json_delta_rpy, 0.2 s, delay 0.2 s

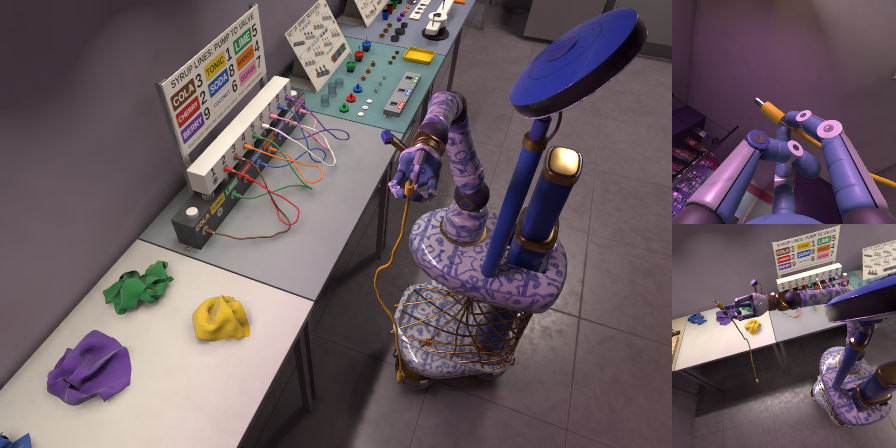R 145 568 1530, -7 97 23, -1 23 -97, 17, tips 0 28 100, 10 4 147, -9 4 147. Base. Camera 9 1226 2169, 27 -62 -74, -92 -39 -1

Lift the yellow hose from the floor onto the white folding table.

{"arm": {"position": {"x": -0.2, "y": -0.1, "z": 4.3}, "grip": 0.01}}
